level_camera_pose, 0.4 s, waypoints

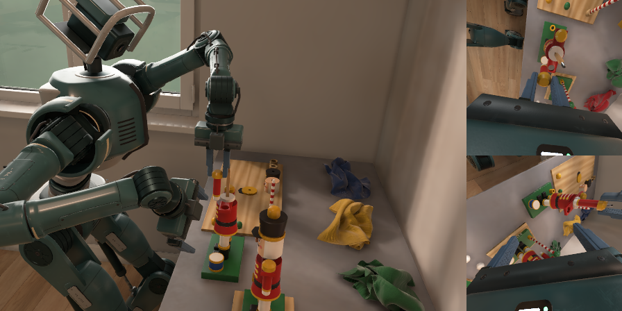R -55 523 789, 33 73 60, 18 -67 72, 110. L -15 474 946, 0 100 1, 99 0 -12, 27. Base. Camera 1501, 2 41 91, 100 -5 0
R486631447533573560518433572110 L496618486500600501599500488027 B500500500

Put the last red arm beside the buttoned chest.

R486631447533574559518434573110 L502620485500600499599500488019 B501500500
